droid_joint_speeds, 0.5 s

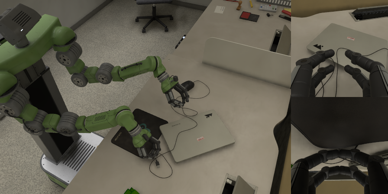R joints -22 19 60 35 7 -92 -35, 733 -25 18, 67 -10 -73, 14 99 0, 0, tips 18 -6 132, 18 5 132, -18 5 132, -18 -5 132. L joints 14 11 84 24 50 -84 86, 746 261 120, 79 -23 -58, -28 -96 0, 20, tips 18 18 146, 18 -18 147, -18 -18 146, -18 19 147. Torso joints 525. Camera 1016 -528 1075, -36 57 -74, 87 48 -5

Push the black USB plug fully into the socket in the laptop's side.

[-0.12, -0.28, 0.25, 0.16, -0.01, -0.24, 0.22, 1.00, 0.000, -0.007, 0.006, 0.000, 0.010, 0.009, 0.000, 0.012, 0.009, 0.000, -0.012, 0.010, 0.00, 0.00, 0.00, 0.00, 0.00, 0.00, 0.00, 0.84, 0.000, 0.000, 0.000, 0.000, 0.000, 0.000, 0.000, 0.000, 0.000, 0.000, 0.000, 0.000, 0.000]
